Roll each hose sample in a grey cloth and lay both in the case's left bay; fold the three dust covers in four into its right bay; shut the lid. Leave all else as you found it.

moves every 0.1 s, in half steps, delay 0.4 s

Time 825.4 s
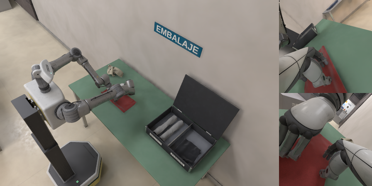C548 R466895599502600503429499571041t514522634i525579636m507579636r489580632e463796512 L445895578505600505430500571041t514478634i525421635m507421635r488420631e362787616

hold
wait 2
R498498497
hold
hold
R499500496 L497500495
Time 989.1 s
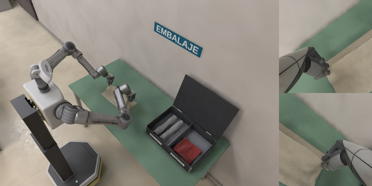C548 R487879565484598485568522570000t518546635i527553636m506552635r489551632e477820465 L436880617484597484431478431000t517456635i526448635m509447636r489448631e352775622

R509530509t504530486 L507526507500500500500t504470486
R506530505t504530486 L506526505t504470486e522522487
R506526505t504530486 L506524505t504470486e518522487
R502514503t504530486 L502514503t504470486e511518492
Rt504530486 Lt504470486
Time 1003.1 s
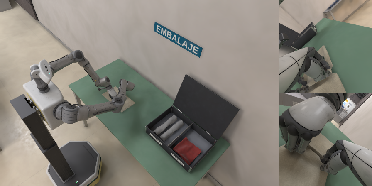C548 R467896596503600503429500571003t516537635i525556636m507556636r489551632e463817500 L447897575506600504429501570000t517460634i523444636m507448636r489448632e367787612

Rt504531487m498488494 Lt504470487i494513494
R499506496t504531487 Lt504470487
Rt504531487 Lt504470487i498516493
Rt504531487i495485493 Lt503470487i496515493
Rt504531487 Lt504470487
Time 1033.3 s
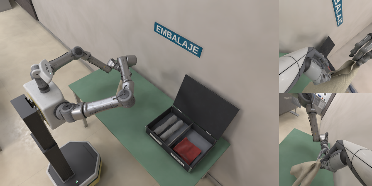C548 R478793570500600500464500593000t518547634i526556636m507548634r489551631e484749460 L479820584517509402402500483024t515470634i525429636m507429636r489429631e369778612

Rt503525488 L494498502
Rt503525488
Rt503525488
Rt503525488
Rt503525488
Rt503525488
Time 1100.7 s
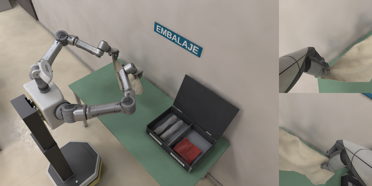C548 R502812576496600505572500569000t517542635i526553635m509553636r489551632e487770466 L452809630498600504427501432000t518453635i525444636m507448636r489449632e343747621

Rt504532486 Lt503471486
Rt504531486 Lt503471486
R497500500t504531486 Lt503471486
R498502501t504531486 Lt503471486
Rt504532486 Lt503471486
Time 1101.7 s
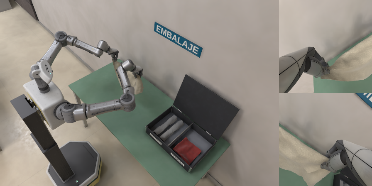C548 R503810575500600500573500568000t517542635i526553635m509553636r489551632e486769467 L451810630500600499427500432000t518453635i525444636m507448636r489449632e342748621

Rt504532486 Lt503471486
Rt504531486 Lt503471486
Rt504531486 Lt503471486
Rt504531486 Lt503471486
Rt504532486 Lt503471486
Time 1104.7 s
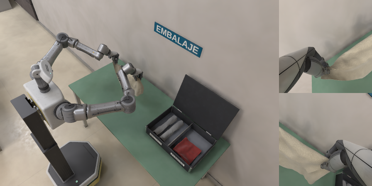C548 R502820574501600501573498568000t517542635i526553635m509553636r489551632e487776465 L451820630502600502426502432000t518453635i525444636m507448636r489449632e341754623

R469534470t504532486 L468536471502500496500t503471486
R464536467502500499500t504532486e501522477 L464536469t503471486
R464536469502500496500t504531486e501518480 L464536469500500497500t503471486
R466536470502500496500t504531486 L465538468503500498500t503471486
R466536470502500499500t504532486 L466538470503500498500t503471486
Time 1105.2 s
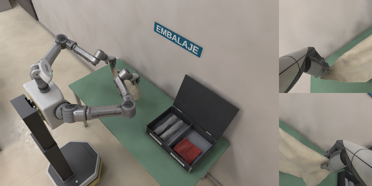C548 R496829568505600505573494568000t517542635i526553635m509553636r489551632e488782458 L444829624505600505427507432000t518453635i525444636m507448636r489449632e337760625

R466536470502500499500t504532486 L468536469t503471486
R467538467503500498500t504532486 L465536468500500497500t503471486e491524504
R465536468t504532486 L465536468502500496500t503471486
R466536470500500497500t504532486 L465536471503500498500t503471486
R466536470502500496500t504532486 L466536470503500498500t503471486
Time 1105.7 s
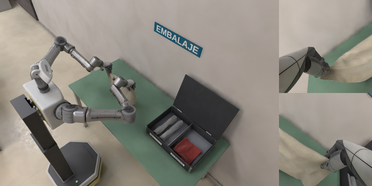C548 R487839560507600507573490568000t517542635i526553635m509553636r489551632e488788452 L435840616507599507427510432000t518453635i524444636m507448636r489449632e332767628

R466536470t504532486 L466536470t504471486
R465532468502500499500t504532486 L465534468500500497500t504471486
R464530467t504532486e495520486 L465530468t504471486e493526497
R465528468502500499500t504532486 L464528469502500499500t504471486e497524500
R465528468t504532486 L464526467t504471486e497524500
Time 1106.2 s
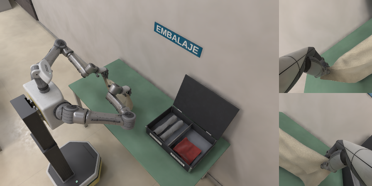C548 R478850552510599510573486567000t517542635i526553635m509553636r489551632e487797446 L427850608510599510427514433000t518453635i524444636m507448636r489449632e329775629

R464526469t504532486 L465528468t504471486
R465528468500500497500t504532486 L465528468502500499500t504471486
R465526468t504532486 L465528468t504471486
R465526468t504532486 L465528468t504471486
R465528468t504532486 L465526468499500498500t504471486e498526497
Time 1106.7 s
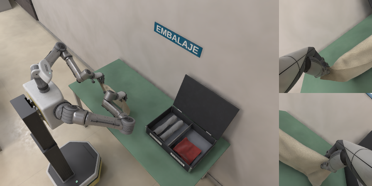C548 R469858543511599511573485567000t517542635i526553635m509553636r489551632e485803441 L417858599511599511428516433000t518453635i524444636m507448636r489449632e327783629

R468526471502500499500t504532486 L468524471500500497500t504471486
R480514482t504532486 L480514482t504471486
Rt504532486 Lt504471486
Rt504532486 Lt504471486
Rt504532486 Lt504471486
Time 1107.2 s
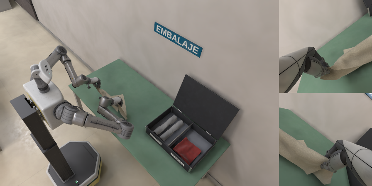C548 R460866535512599512572483567000t517542635i526553635m509553636r489551632e482812436 L408866591513598512428517433000t518453635i524444636m507448636r489449632e325792628

Rt504532486 Lt504471486
Rt504532486 Lt504471486
Rt504532486 Lt504471486
R499498498t504532486 Lt504471486
Rt504532486 Lt504471486
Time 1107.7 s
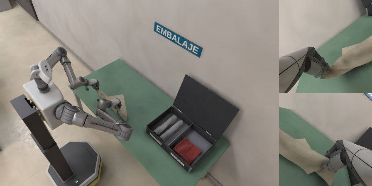C548 R459867534513598512572483567000t517542635i526553635m509553636r489551632e481813436 L407867590513598512428518433000t518453635i524444636m507448636r489449632e325793628

Rt504532486 Lt504471486
Rt504532486 Lt504471486
R499498498t504532486 Lt504471486
Rt504532486 Lt504471486
Rt504532486 Lt504471486
Rt504532486 Lt504471486
Rt504532486 Lt504471486
Rt504532486 Lt504471486
Rt504532486 Lt504471486
R490508493t504532486e500500503 L491510491t504471486
R479524481498500501500t504532486 L479526481500500503500t504471486
R470536472497500502500t504532486 L470536472498500504500t504471486
R468538471t504532486 L468538469t504471486
R468538471498498501500t504532486 L469538470498500501500t504471486
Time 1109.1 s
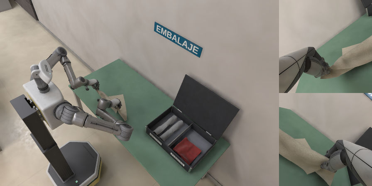C548 R459867533513598512572483567000t517542635i526553635m509553636r489551632e481812436 L407867589513598512428518433000t518453635i524444636m507448636r489449632e325793628

R469538470497498502500t504532486 L469538470497500502500t504471486e498530494
R472536474497500502500t504532486 L472536474497500502500t504471486
R477534477497500502500t504532486e491518494 L475532478498500504500t504471486
R479532481497500502500t504531486e492514496 L476530480496500505500t504471486
R479530481496500505500t504531486e491514494 L479530481t503471486
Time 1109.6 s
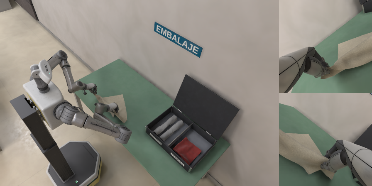C548 R451877526511599510572485568000t517542635i526553635m509553636r489551632e477820432 L399878582511599510427515433000t518453635i524444636m507448636r489449632e324803626

R479530481496500505500t504532486e490516493 L479530481497500502500t503471486
R479530481t504532486e488516494 L479530481497500502500t503471486
R482520485498500501500t503526489i495487495m497494496r500504500 L482522485498500504500t502477489i497514494m499505495r500496500
R491508494t500506496i499505500m499507499r500513501 Lt499497497i500498499m500490500r500487501
Rt497485499i501523502m499523500r500524502 L498502497t496520500i502481500m500478500r500476502
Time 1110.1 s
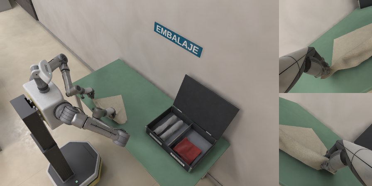C548 R445887520508599507573490568000t517542635i526553635m509553636r489551632e474825429 L393887576508599507427511432000t518453635i524444636m507448636r489449632e323811624

R499500498t497479499i501525500m499526500r500525501 Lt496527500i500478499m500475500r500475501
R499498498t496476500i499522499m499522500r500515499 Lt495529500i500478498m499479499r500485499
Rt498487500i498510498m499510499r500509498 Lt498514500i499489499r500491498
Rt499496500i499503499m500503500 Lt499504500i500497500m500496500
hold
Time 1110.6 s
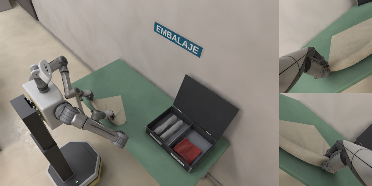C548 R442891518507600506573491568012t517538634i526566637m508566636r489568633e473827429 L390891574506600506427508432010t517460634i525434636m507434636r489432633e323813623

Rm500499500
Lt500499500
hold
hold
R498500497
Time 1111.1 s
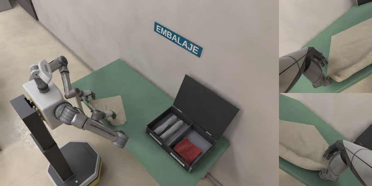C548 R442891518507600506573491568044t514520634i525581635m506581635r489581631e473827429 L390891574506600506427508432044t514479634i525419636m507419635r488419631e323813623

hold
L496500498
R497500500
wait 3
R498498497 L498500497
R499486498498500501500 L499486498
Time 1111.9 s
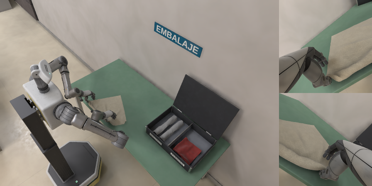C548 R442891518507600506573491568044t514520634i525581635m506581635r489581631e473827428 L390891574506600506427508432044t514479634i525419636m507419635r488419631e323813623

R500464500 L500464500498500501500
R501448502498500501500 L501450502e505464514
R501446502497500502500 L501446502498500501500e508458514
R502446503 L502446503497500502500
R501446504500500503500e497502495 L502446503
R500460503498500501500e481528484 L500460500500500503500
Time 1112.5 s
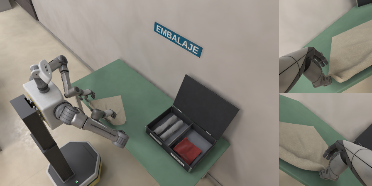C548 R442885518506600505573492568044t514520634i525581635m506581635r489581631e475825429 L390885574505600505427507432044t514479634i525419636m507419635r488419631e323809624

R499482498e486522490 L499482498
Re495508496
hold
hold
hold
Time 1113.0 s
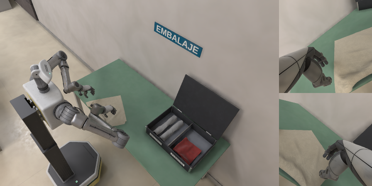C548 R443874518504600503573495568044t514521634i525581635m506581635r489581631e474825427 L391874574503600504427505432044t514479634i525419636m507419635r488419631e324801626

R510500497500508503500t500501500i500499500m500499500r500499500 L537498511500508500500t500499500i500501500r500501500
R526502499500518503500t500505500i500498500 L575500523498518501500m500501500
R535504497498520501500t500501500i500499500 L588500528497520502500e535454505
R535504497498520501500 L590500530497520502500
R533502499500520503500 L588498528498520501500
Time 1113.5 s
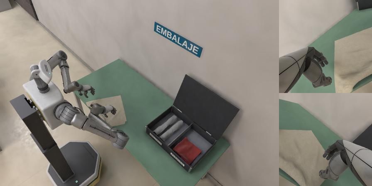C548 R443874518503600503574495567044t514521634i525581635m506580635r489581631e474826427 L394874575503600504425505434043t514479634i525419636m507419635r488419631e325800626

R530502498498520504500 L588498528498522501500e538474495
R529502496498520501500 L587498529497522500500e541472493
R530502498498520501500 L588500528497520500500e545476490
R536510499498520501500 L583508517500518500500
R540516501497520500500 L577516509503518498500
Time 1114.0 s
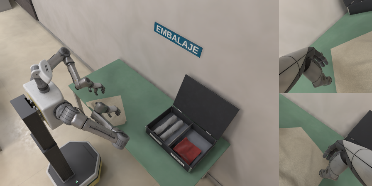C548 R453875518501600501586499551042t514522634i525579635m506580635r489581631e474825427 L418875583500600501414501450042t514478634i525420636m507420635r488420631e335791626

R542522500498518497500e503500510 L575522506503520498500
R540522501498518497500 L574524504503520498500
R543522502498520497500 L574524504503518498500
R538522502498518497500 L568520503503516498500e557508470
R523514501499510498500 L543512502503510498500e537504479
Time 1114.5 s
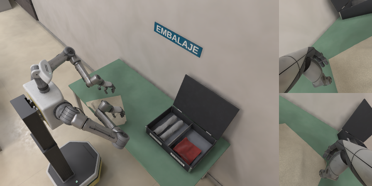C548 R464879518500600499594500534042t514522634i525579635m506580635r489581631e474825428 L441879588499600501406500466042t514478634i525420636m507420635r488420631e349789622

Le511506492
hold
R494496499
hold
hold
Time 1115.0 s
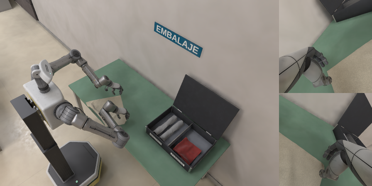C548 R472884518501600497597500522042t514522634i525579635m506580635r489581631e474827430 L455884589500600504403501477042t514478634i525420636m507420635r488420631e360791616

L500500500
hold
hold
hold
R496514501 L497514500
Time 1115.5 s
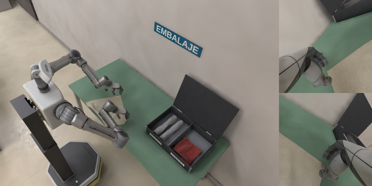C548 R472884518501600497597499523042t514522634i525579635m506580635r489581631e474826430 L455884589501600504403501477042t514478634i525420636m507420635r488420631e359791617

R497528502499502498500 L496530498
R497534502 L496536498
R496534501 L495534496
R494534502 L495534496500502500500
R495530503e496510508 L495532496
R497518500 L497518500500500500500
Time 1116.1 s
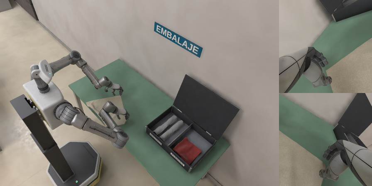C548 R472888519502600497598499522042t514522634i525579635m506580635r489581631e472829430 L455888589501600504403501477042t514478634i525420636m507420635r488420631e359796615

R497504500 L497504500
hold
hold
hold
hold
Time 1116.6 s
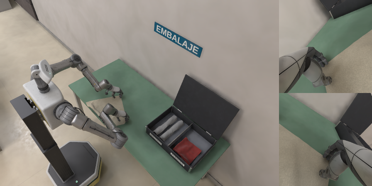C548 R471896519502600497598499522042t514522634i525579635m506580635r489581631e471832431 L455896588500600504402501478042t514478634i525420636m507420635r488420631e359801614

hold
L497496500
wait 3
R499500498 L497500500
R499504498 L497502500
R497506500 L497504500
R497506500 L497506500
R497504500 L498506501
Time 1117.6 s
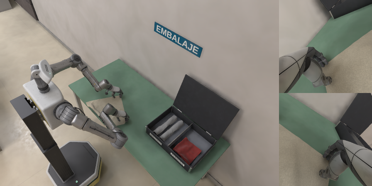C548 R471896519502600497598499522042t514522634i525579635m506580635r489581631e471832431 L454895588500600504403501478042t514478634i525420636m507420635r488420631e359801614

R497506500 L498506501
L497506500
hold
hold
hold
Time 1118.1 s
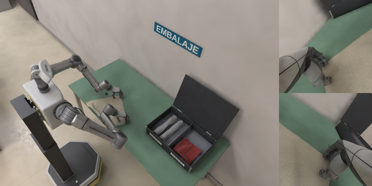C548 R471897519502600497598499522042t514522634i525580635m506580635r489581631e470832431 L455897588500600504402501478042t514478634i525421635m507420635r488420631e359803614

Rt500502500i500497500m500497500r500497500 Lt501497500i500503500m500504500r500504500
Rt501504500i500496500m500496500r500495500 Lt501495500i500505500m500505500r500505500
Rm500495500r500495500 Lm500505500r500505500
Ri500496500m500496500r500495500 Lt501495500i500505500m500505500r500505500
Rt501504500i500496500m500496500r500495500 L497504500t501495500i500505500m500505500r500505500
Ri500496500m500496500r500495500 Lt501495500i500505500m500505500r500505500
Rt501504500i500496500m500496500r500495500 Lt501495500i500505500m500505500r500505500
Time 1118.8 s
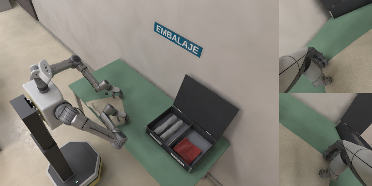C548 R471897519502600497598499522038t514523634i525577635m506577635r489577631e470832431 L455897588501600504402501478037t514477634i525423635m507424635r489424631e359803614

Rt501504500i500496500m500496500r500495500 Lt501495500i500505500m500505500r500505500
Rt501505500i500496500m500496500r500495500 Lt501495500i500505500m500505500r500505500
Ri500496500m500496500r500495500 Lt501494500i500505500m500505500r500505500
R499504498t501505500i500496500m500495500r500495500 Lt501494500i500505500m500505500r500505500
Rt501505500i500496500m500495500r500495500 L498506501t501494500i500505500m500505500r500505500
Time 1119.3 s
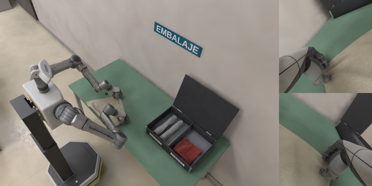C548 R471897519502600497598499522030t514525634i525572635m506570635r489570631e470833431 L455897588500600504402501478025t515472634i525430635m507431635r489431631e359803614

R499506498t501505500i500496500m500495500r500495500 Lt501494500i500505500m500505500r500505500
Rt501505500i500496500m500495500r500495500 L497504500t501493500i500505500m500505500r500505500
Rt501505500i500496500m500495500r500495500 Lt501493500i500505500m500506500r500505500
Rt501505500i500496500m500495500r500495500 Lt501493500i500505500m500506500r500506500
Rt501505500i500496500m500495500r500495500 Lt501492500i500506500m500506500r500506500
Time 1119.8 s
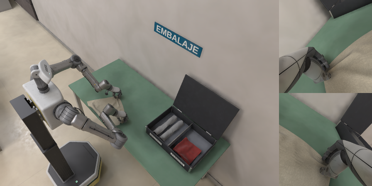C548 R471897519502600497598499522019t515530634i525566635m506564635r489562631e470833431 L455897588500600503403501478011t516466635i525437635m507439636r489439631e359803614

Rt501506500i500496500m500495500r500495500 Lt502491499i500506499
Rt501506500i500496500m500495500 Lm500503499
Rt501506500i500495500m500495500 Lt502482494i498508497m499507497
R499506498t500502500i500495500 L498504501t504472489i496513495m499510495
Ri500494499 Lt505465484i495517492m499512493
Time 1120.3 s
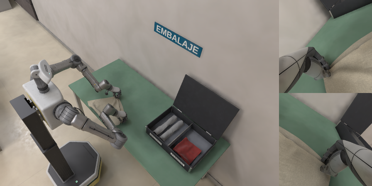C548 R471897519502600497598499522007t516535634i525560635m506556635r489554632e470833431 L454897588500600504403501478000t517461636i525444636m507445637r489447632e359802614

R499506498t501506499i500496499 Lt504465485
Rt502517495i498494497m500495497 Lt504465485
Rt503528491i497489495m499492496 L497504500t504466485m497512494
Rt504534486i496485493m499490495 Lt504467485i494517493
Rt504532486 Lt504467485m497512494
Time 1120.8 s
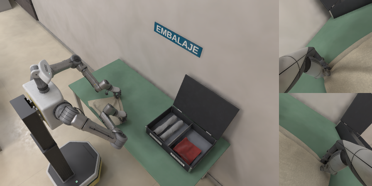C548 R471897519502600497598499522003t516535636i525555636m507553636r489552631e470832431 L455897588500600504402501478000t517458636i526446636m508446637r489448632e359803614

Rt504532486 Lt504467485i494516493
Rt504531487i494489495 Lt504466485
Rt504531487 Lt504466485
Rt504531487 Lt504466485i497517492
Rt504531487i494487494 Lt504466485
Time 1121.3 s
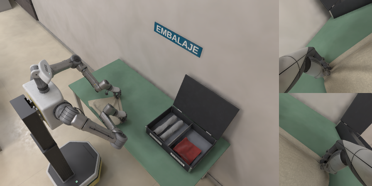C548 R471897519502600497598499522000t517540635i528551634m507552636r489552631e470833431 L455897588500600504402501478000t517457636i528448635m507446637r489448632e359803614

Rt504530487 Lt504466485
R497502500t504530487 L497502502t504466485
R497496500t504530486 L497496502t504466485
R498490501t504530486i495485493 L497492502t504466485
R498486501500498500500t504530486 L498486501t504466485
R496476501t504530487 L497476500t504466485
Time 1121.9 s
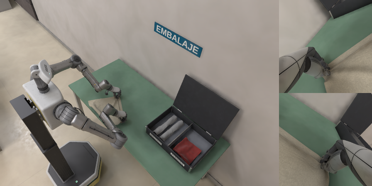C548 R471897519502600497598499522000t517541635i526553635m507553636r489552631e470833431 L455897588500600503402501478000t517458636i523445636m506447636r489448632e359803614

R497462500t503529487 L497462500t504466485
R499452498t503529487 L497452500t504466485
R500450500t503529487 L498450501t504466485
R497450500t503529487e516478508 L497450500t504466485e506456505
R497450500t503529487e517474510 L497450500t504466485
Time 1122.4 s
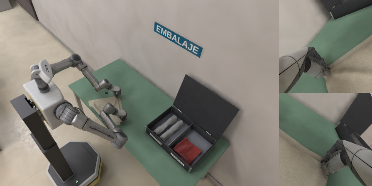C548 R471891520502600497597499523000t517542634i522555636m507552636r489552631e471831431 L455892588500600504402501478000t517458636i523445636m506447636r489448632e359799615

R497462500t503529487 L497462500t504466485
R497482500t503529487 L497482500t504466485
Rt503529487 Lt504466485
Rt503529487 Lt504466485
Rt503529487 Lt504466485
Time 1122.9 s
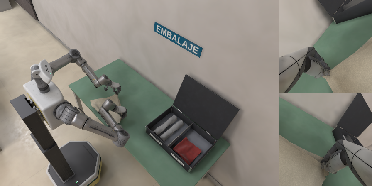C548 R471879520502600497597499523000t517542634i522555636m507552636r489552631e475825432 L455879588500600504403501478000t517458636i523445636m506447636r489448632e359788617

Rt503529487 Lt504466485
Rt503529487 L497498500t504466485
Rt503529487 Lt504466485
Rt503529487 Lt504466485
Rt503529487 Lt504466485
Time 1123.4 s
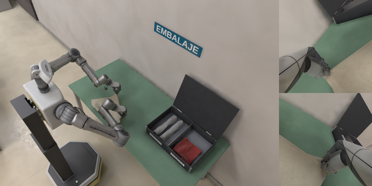C548 R471879520502600497597499523000t517542634i522555636m507552636r489552631e475825432 L455879588500600504402501478000t517458636i523445636m506447636r489448632e359788617

Rt503529487 Lt504466485
Rt503529487 Lt504466485
Rt503529487 Lt504466485
Rt503529487 Lt504466485
Rt503529487 Lt504466485
R498496501t503529487 Lt504466485
R503482508500498500500t503529487 L499484506500498500500t504466485
R509464516500496500500t503529487 L499466513500494500500t504466485
R512452521501494502500t503529487 L499456516500494500500t504466485
R513450522501494502500t503529487 L499456516497496500500t504466485
R513450522501494502500t503529487 L500458514497494500500t504466485
R515452521502494499500t503529487 L500456514500494500500t504466485
R515452521502494499500t503529487e516468516 L499456516500494500500t504466485e500462500
R512452521501494502500t503529487 L499456516t504466485
